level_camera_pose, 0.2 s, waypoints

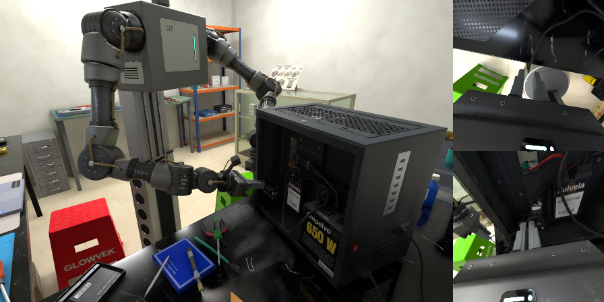R 109 402 721, 88 31 37, 39 0 -92, 4. L 137 523 953, 6 99 -8, -77 0 -63, 18. Base. Camera 1321, -1 36 93, 100 2 0
R527600430588531537539500408004 L534631488506599492423500437018 B500500500

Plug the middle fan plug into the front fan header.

R528600430587533536539497408000 L534632488506599492423500436018
